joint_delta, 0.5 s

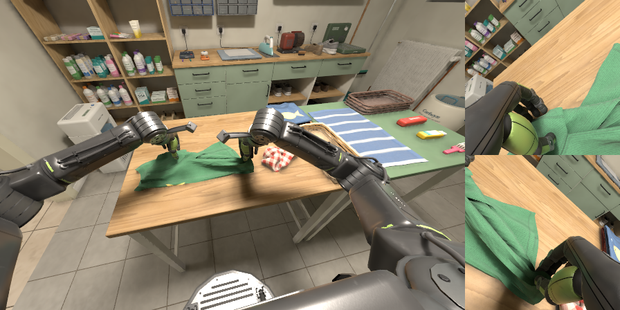R joints 60 38 -52 119 44 -102 59, 474 -142 64, -5 -1 -100, 100 1 -5, 0, tips 15 45 121, 19 59 125, 4 57 125, -12 52 122, -28 54 110. L joints 79 32 -79 96 48 -80 64, 574 108 46, 1 0 -100, -100 -1 -1, 34, tips 16 -25 123, 21 -73 125, 4 -76 125, -13 -73 122, -28 -75 109. Torso joints 300. Base. Head -12 45. Camera 102 -17 471, 69 -15 -71, -21 -98 0

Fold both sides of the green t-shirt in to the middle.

Rt504524487i501481492m500492497r500501500l500500500 L500500500500500500500481t501488498i500509499m500506500r500506500l501506500 B500500500
